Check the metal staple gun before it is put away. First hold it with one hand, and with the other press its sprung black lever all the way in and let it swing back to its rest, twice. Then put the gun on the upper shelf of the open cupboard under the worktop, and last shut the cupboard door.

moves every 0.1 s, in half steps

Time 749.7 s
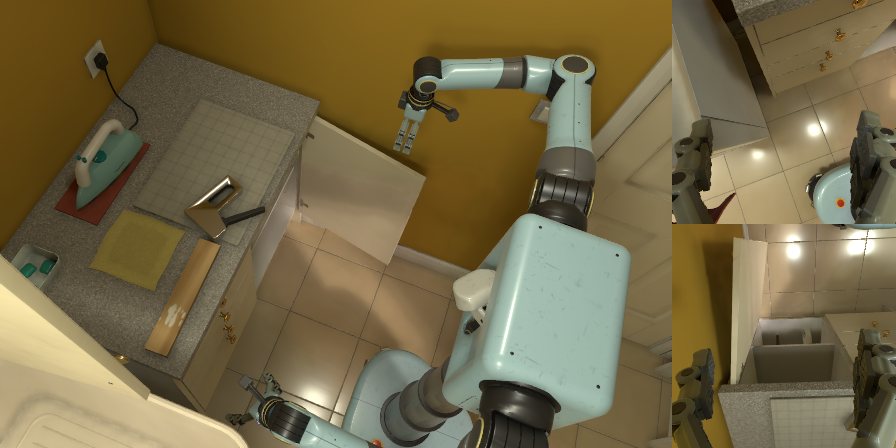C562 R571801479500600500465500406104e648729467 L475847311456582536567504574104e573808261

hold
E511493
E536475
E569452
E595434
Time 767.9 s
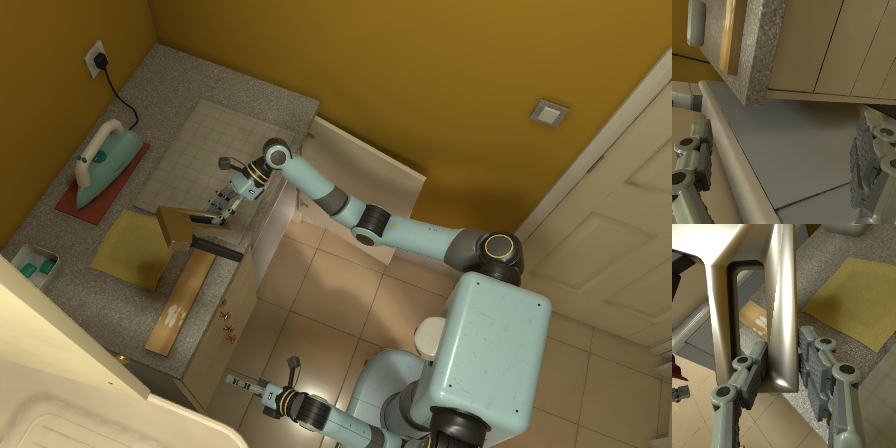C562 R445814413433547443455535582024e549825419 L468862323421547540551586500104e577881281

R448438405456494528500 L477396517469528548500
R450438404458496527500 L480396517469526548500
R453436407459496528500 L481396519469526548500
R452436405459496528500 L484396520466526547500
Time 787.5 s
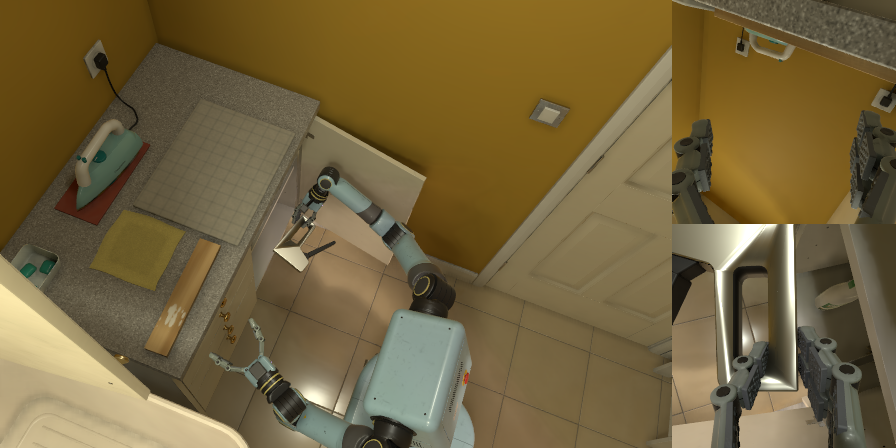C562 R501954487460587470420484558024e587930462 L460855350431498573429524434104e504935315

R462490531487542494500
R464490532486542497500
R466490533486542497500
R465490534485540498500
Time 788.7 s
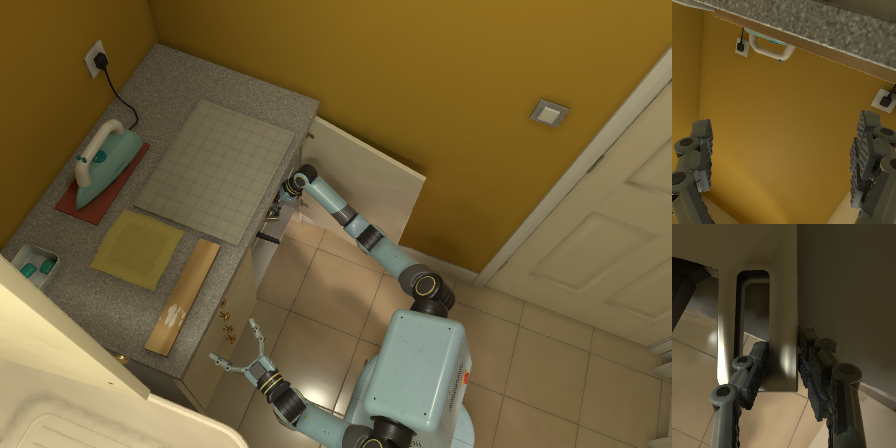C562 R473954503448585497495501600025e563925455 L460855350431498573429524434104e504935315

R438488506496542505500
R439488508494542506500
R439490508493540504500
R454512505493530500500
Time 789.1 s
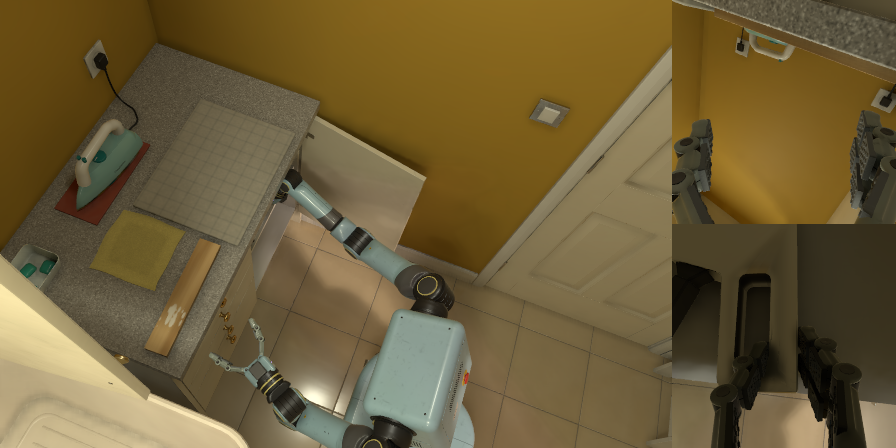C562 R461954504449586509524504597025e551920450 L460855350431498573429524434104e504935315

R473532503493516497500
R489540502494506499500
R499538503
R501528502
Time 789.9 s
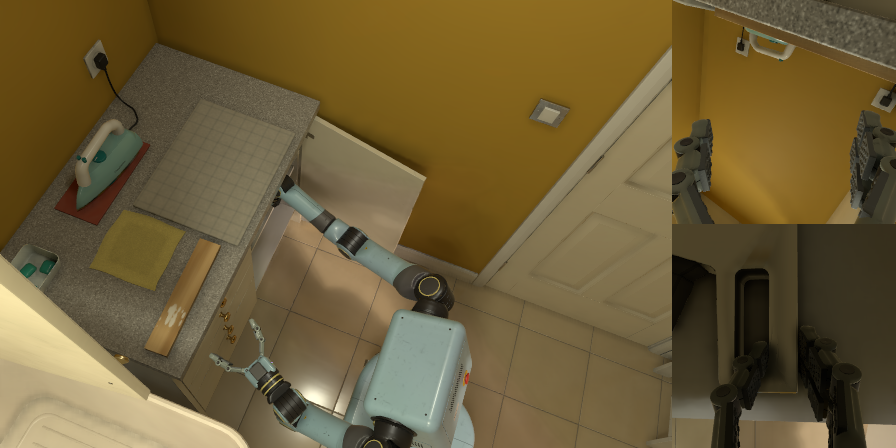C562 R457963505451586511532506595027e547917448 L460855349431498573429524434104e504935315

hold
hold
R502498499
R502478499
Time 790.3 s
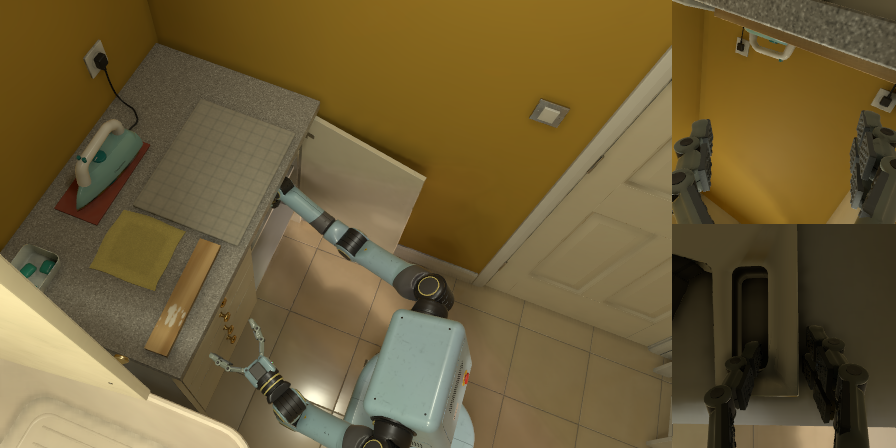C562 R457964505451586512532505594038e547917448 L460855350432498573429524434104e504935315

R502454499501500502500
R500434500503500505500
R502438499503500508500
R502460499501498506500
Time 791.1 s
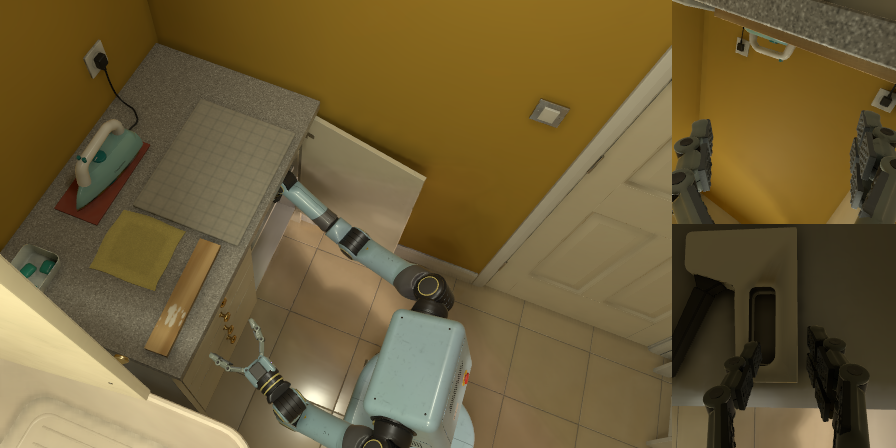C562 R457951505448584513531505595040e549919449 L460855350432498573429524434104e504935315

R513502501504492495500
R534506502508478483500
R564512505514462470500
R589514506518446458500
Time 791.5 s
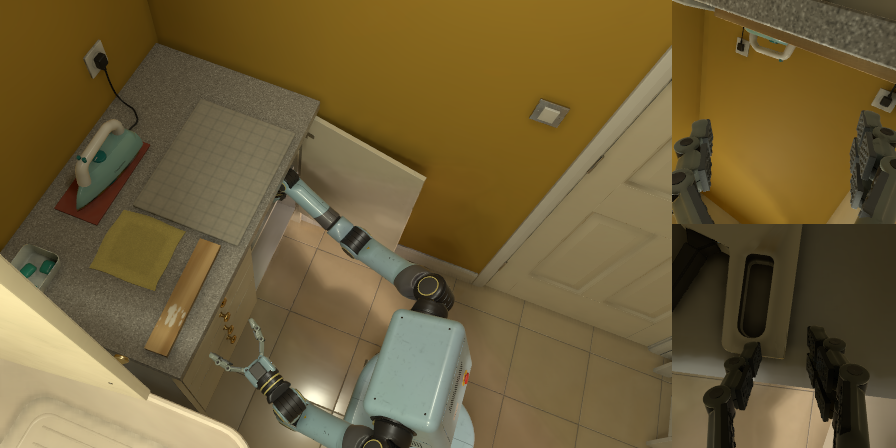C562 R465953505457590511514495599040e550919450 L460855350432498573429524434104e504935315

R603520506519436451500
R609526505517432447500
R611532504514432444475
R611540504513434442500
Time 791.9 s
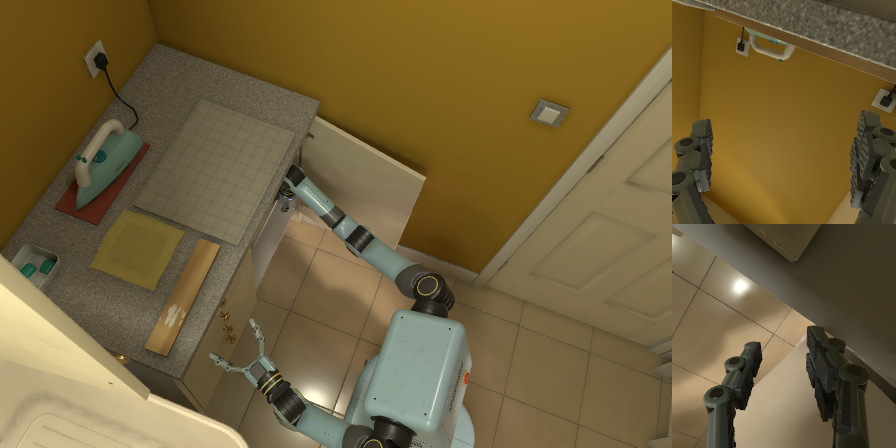C562 R487959506487599509465487593036e554921452 L460855350432498573429524434104e504935315

R608546503510436440500
R608554503508438438500
R607558501509440435500
R605562498510442433500
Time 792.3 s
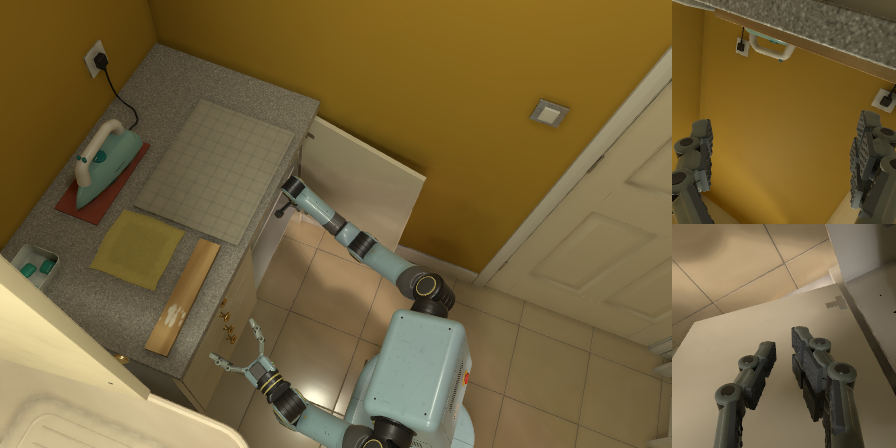C562 R508970507523596518428504569015e557927450 L460855350432498573429524434104e504935315

R604562496509444431500
R602562493506446430500
R599556488505448429500
R597552482504450427500
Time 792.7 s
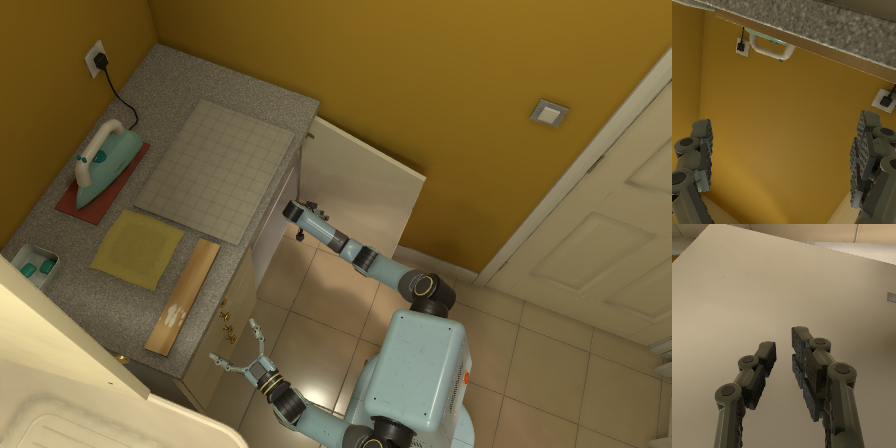C562 R527982505554576536417539540015e563939442 L460855350432498573429524434104e504935315

R597546477503454425500
R596540473501458422500
R595534467498460421500
R593528461497464419500
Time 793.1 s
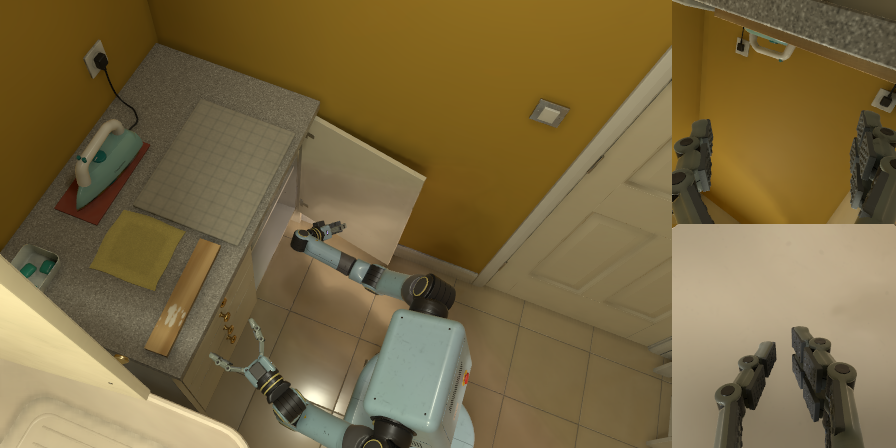C562 R546990500571543555439578518015e572952431 L460855350432498573429524434104e504935315

R595522455493468417500
R595516452492472415500
R599512450492478415500
R600510449491482414500
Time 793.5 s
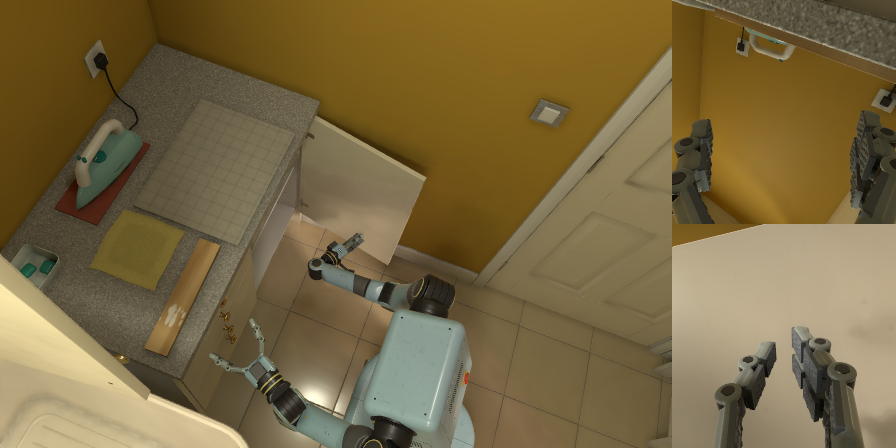C562 R565993491574504567489599506015e588962419 L460855350432498573429524434104e504935315

R601506451490488412500
R603504454490492412500
R605502460493496413500
R605500468493500413500
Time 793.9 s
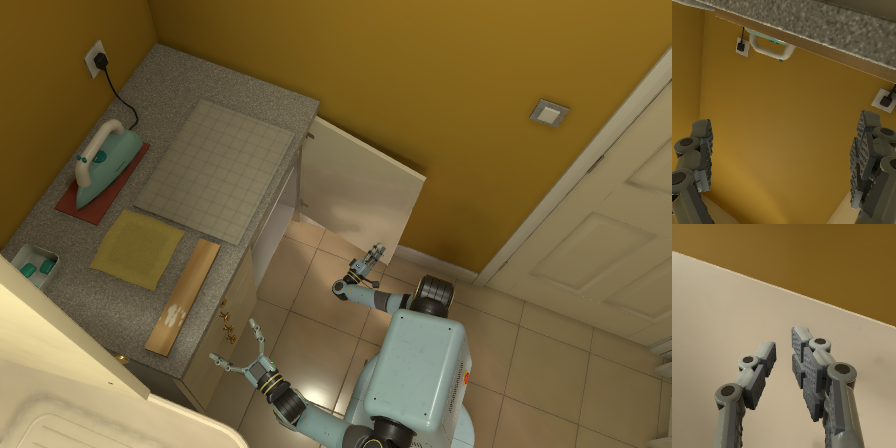C562 R586994482561468572547588500015e606966411 L460855350432498573429524434104e504935315

R599498478493502413500
R594496488494502414500
R587496500494500414500
R580496511495498413500
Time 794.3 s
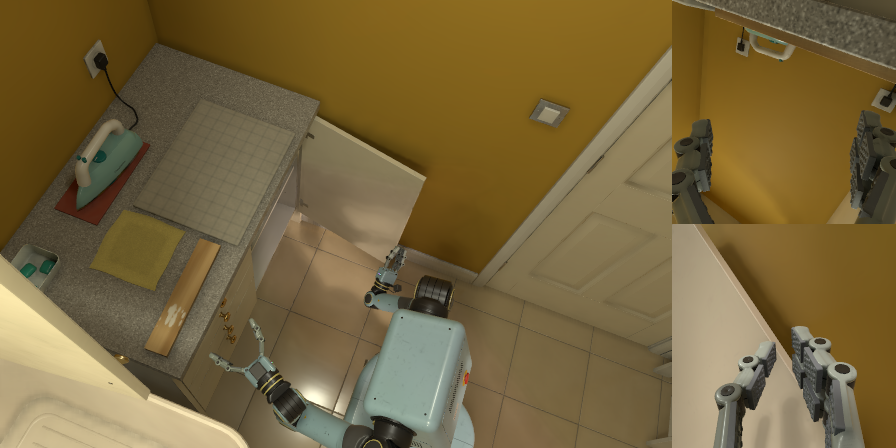C562 R604993481534442574589546496015e622964409 L460855350432498573429524434104e504935315

R570498522494498414500
R560502531494498414500
R548506539492496415500
R535510544492494415500
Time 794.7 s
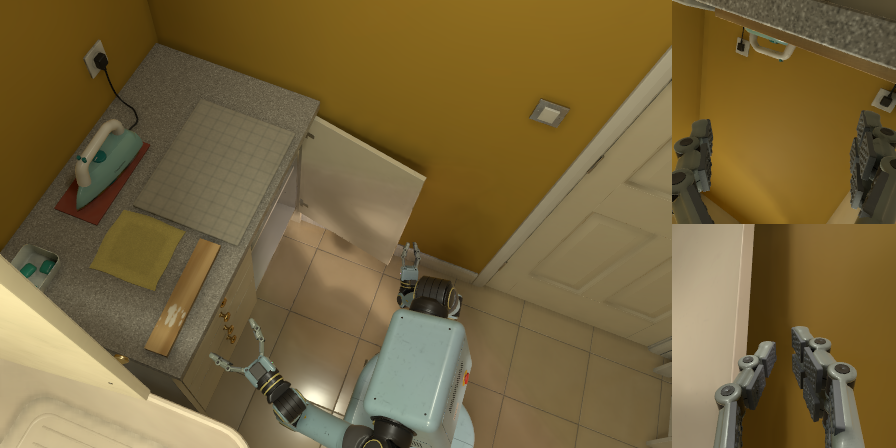C562 R615994488494437578599488498015e635959413 L460855350432498573429524434104e504935315

R523514552492494415500
R509520556494494414500
R497524559496492415500
R483528560496490415500
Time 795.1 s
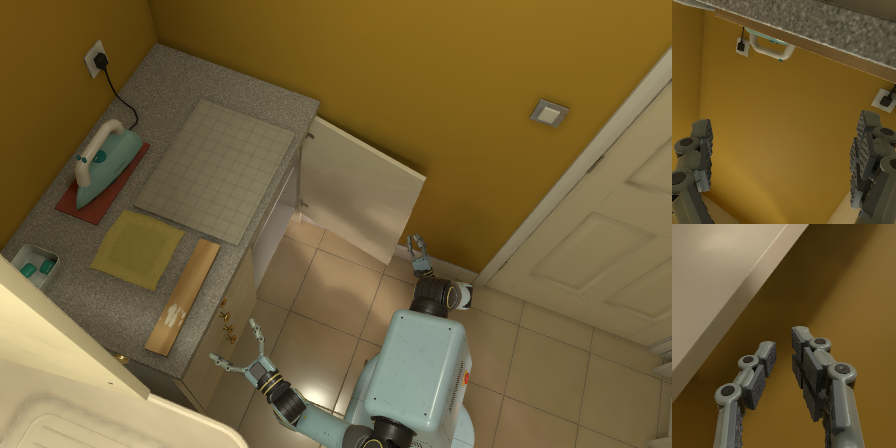C562 R616998499457454578575434503015e644952419 L460855350432498573429524434104e504935315

R467532561499488416500
R453534557504488415500
R441534553509484416500
R434532549512482417500
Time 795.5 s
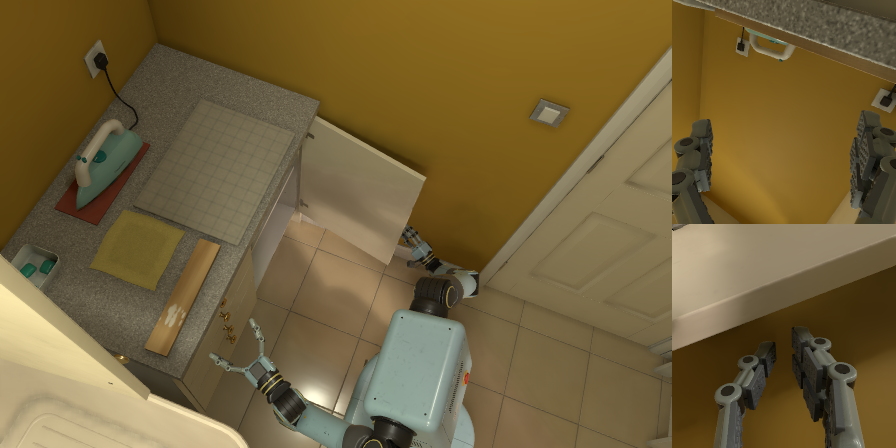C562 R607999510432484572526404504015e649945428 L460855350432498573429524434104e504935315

R433524521513482430500
R436514474511484450500
R440508431508488471500
R443502413504492488500
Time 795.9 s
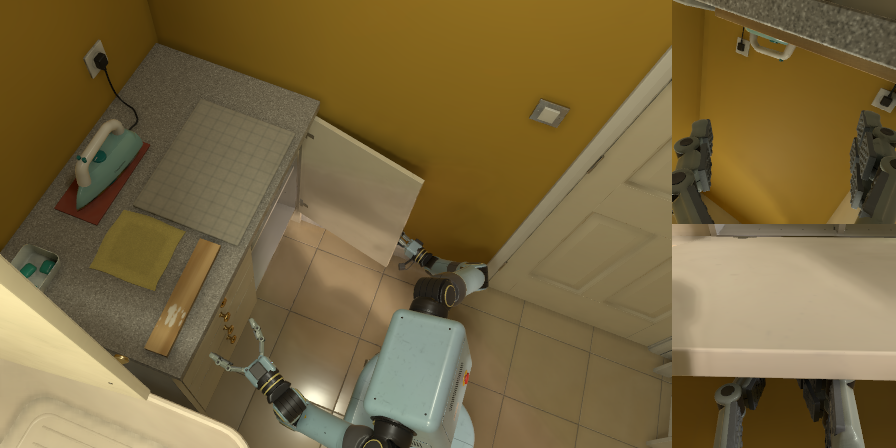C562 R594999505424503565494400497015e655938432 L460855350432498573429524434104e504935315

R443498408502496496500
R442496411503496498500
R436496413503496498500
R432496418503494498500
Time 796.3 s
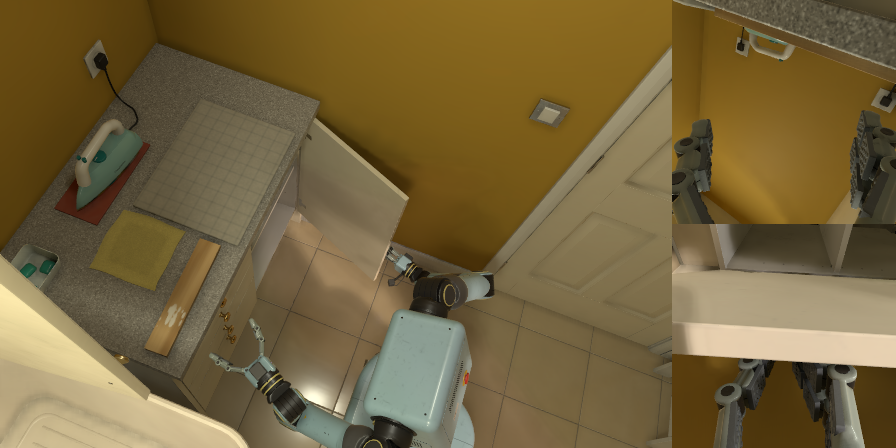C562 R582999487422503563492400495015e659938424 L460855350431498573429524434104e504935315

R429496420503494498500
R425496425503494498500
R420496429503496498500
R416496434503496498500
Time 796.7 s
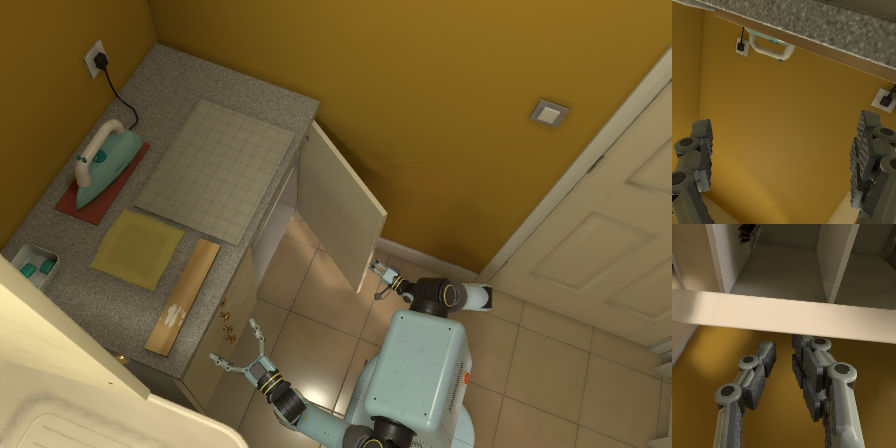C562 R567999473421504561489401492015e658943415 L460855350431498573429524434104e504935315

R414498438503494498500
R412498442502494499500
R409498449502494496500
R407496452502496496500
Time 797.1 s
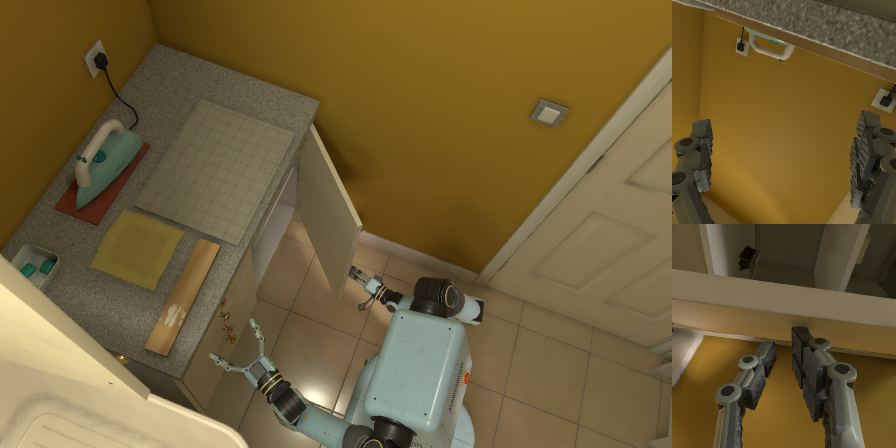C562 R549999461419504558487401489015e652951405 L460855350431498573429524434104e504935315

R402496457502496496500
R402498460503494498500
R401498465503494498500
R400500473502494496500
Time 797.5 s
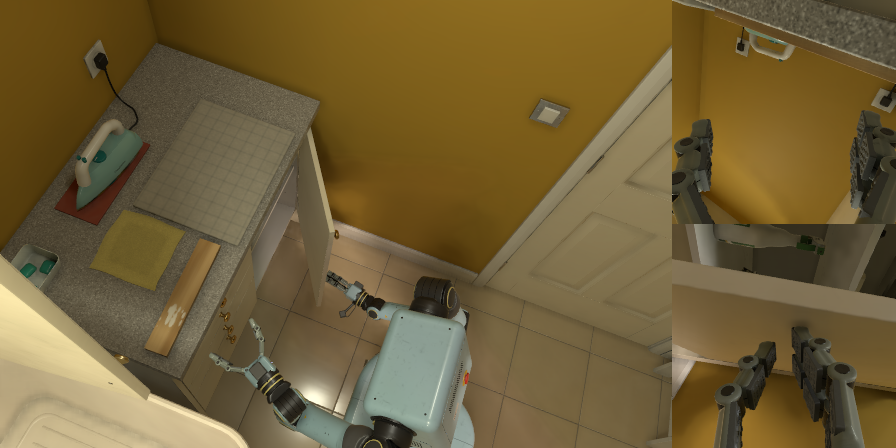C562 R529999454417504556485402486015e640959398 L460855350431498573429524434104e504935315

R396498478
R397498482502496496500
R395498488502496496500
R396500492502494496500
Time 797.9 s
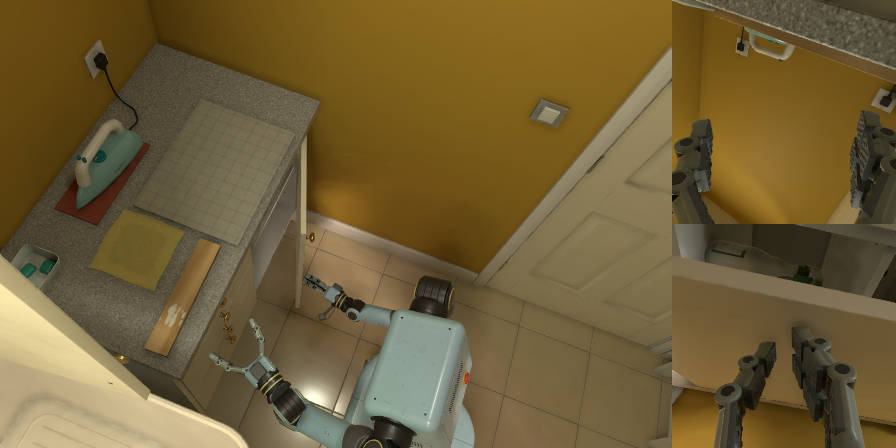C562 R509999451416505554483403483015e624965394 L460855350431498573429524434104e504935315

R395500497502494496500
R397500501502494496500
R398498507502496496500
R401498512503496498500
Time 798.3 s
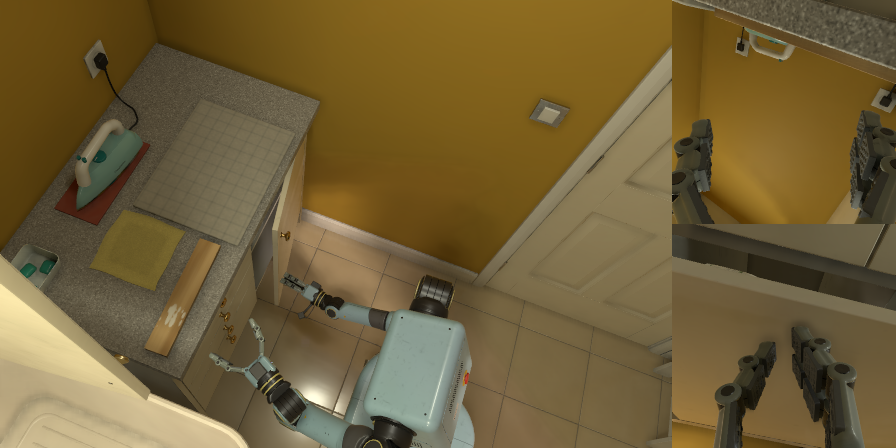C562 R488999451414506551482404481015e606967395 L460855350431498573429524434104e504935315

R414498514503496498500
R432500512502496496500
R451500509
R463498509
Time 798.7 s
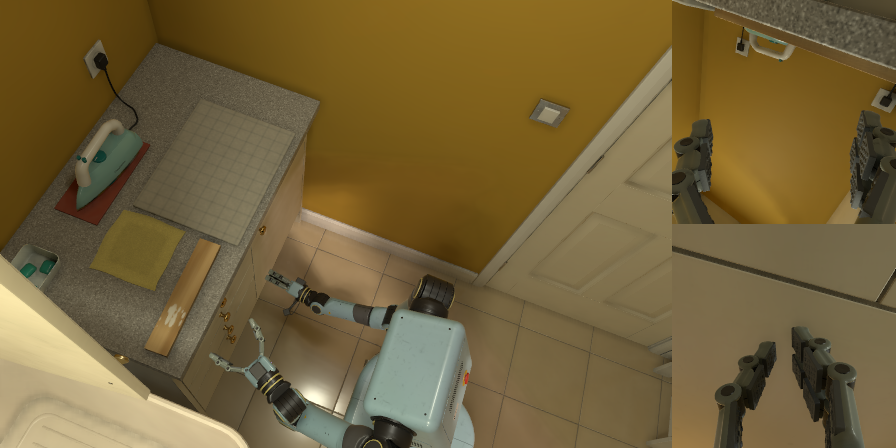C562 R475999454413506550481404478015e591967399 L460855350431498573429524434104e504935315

R474500507
R478498507502498499500
R486500504
hold
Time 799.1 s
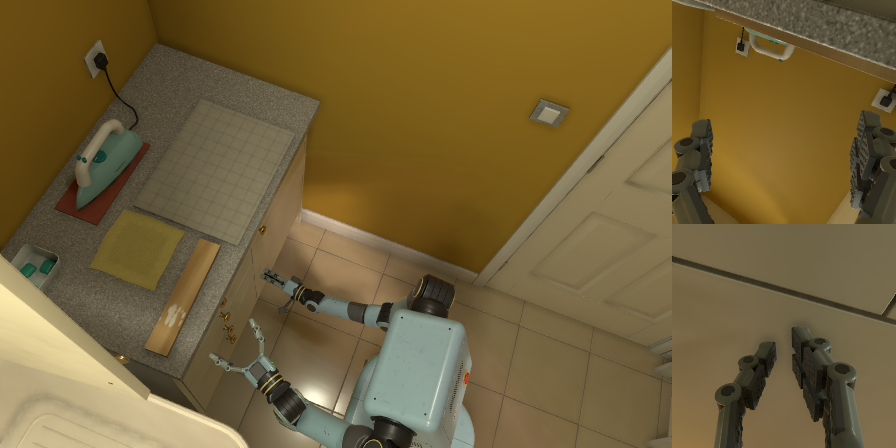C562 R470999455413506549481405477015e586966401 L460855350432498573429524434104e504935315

hold
hold
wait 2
R524488492
R549476484500500500540
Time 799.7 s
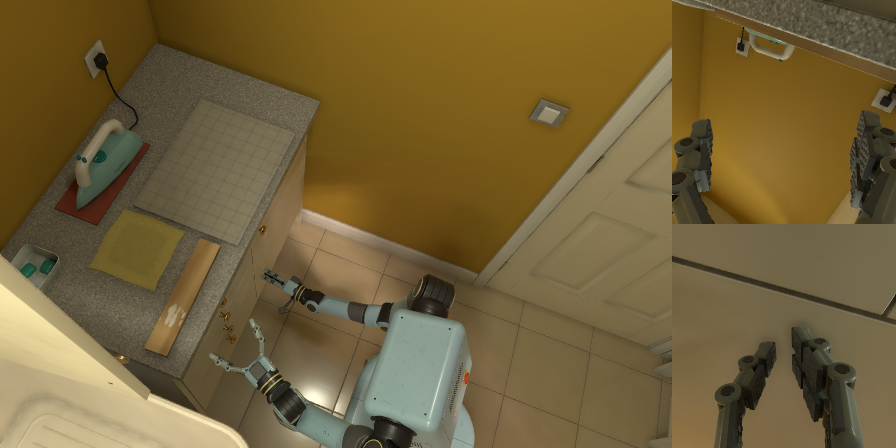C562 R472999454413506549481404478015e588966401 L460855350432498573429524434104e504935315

R576464474500500500540
R587454469500500500540
R595452467500500500540
R592450466501500502530
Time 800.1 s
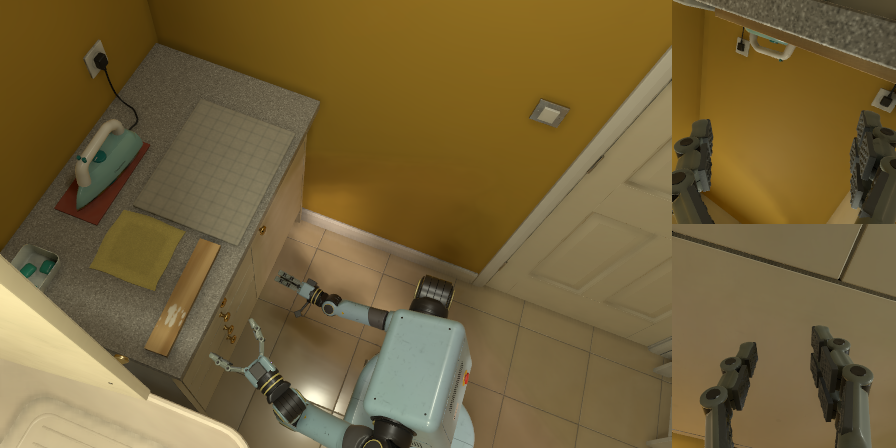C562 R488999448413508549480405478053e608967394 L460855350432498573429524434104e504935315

R581456471
R564464479
R536478489
hold
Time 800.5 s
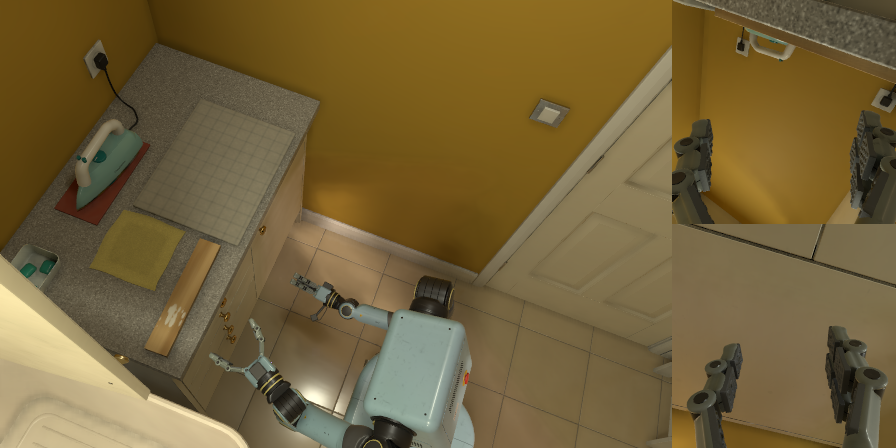C562 R501992444413507549480404478069e623965389 L460855350432498573429524434104e504935315

R500496500
hold
hold
hold
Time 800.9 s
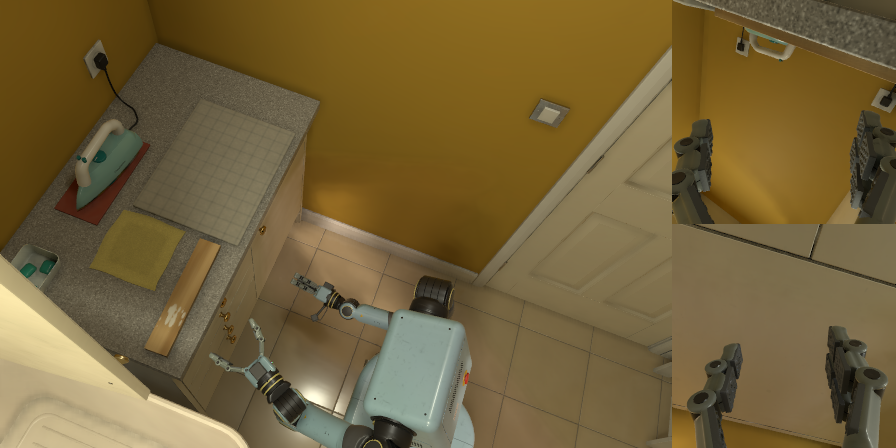C562 R501992444413506549480405478069e623965389 L460855350432498573429524434104e504935315

hold
hold
hold
hold
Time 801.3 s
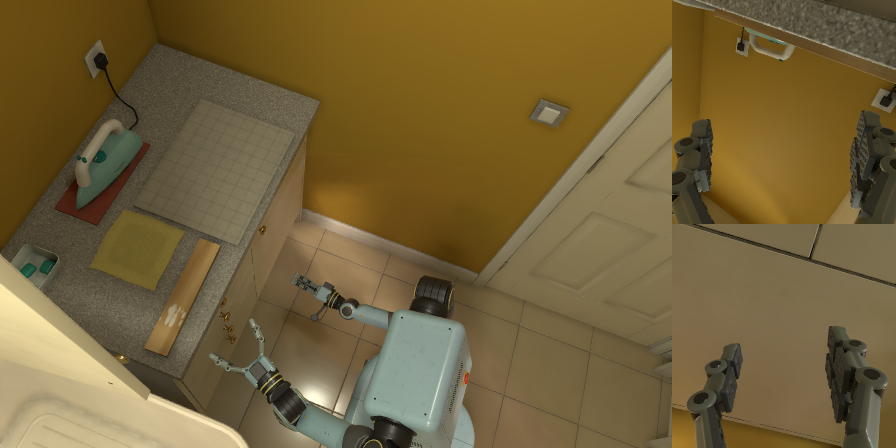C562 R501992444413506549480405478069e623965389 L460855350432498573429524434104e504935315

hold
hold
hold
hold
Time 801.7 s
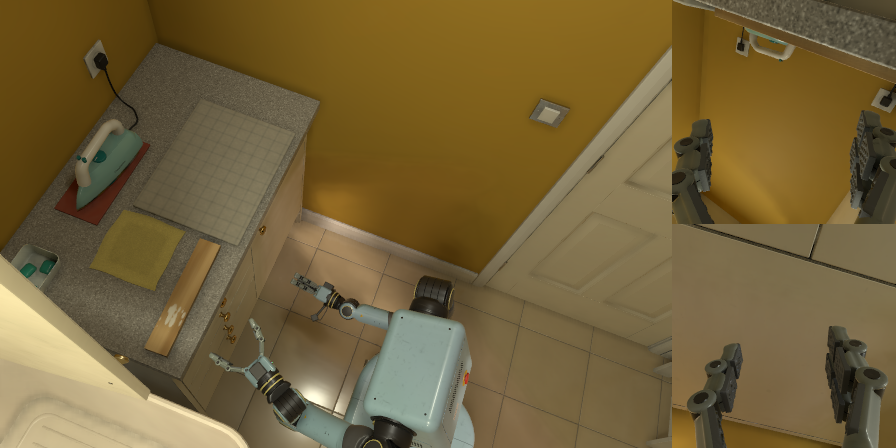C562 R501992444413506549480405478069e623965389 L460855350432498573429524434104e504935315

done
